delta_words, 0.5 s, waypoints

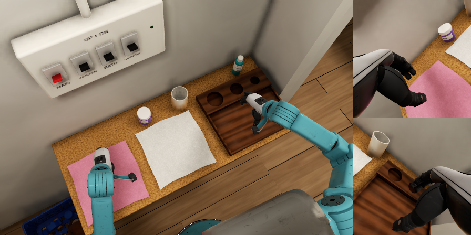R 272 1049 470, -1 100 0, -36 -1 93, 84, tips 15 -3 124, 21 96 125, 4 97 125. L -229 1047 271, 0 100 0, 37 0 -93, 46, tips 15 -16 125, 21 -78 125, 4 -77 125. Base. Camera 1214, 0 92 40, 100 0 0

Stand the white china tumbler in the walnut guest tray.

R left 3 down 1 away 2 tipaway 0 close 1t500500500i500500500m500500500 L left 3 down 2 away 2 tipaway 0 open 1t500500500i500500501m500500501 B562545561
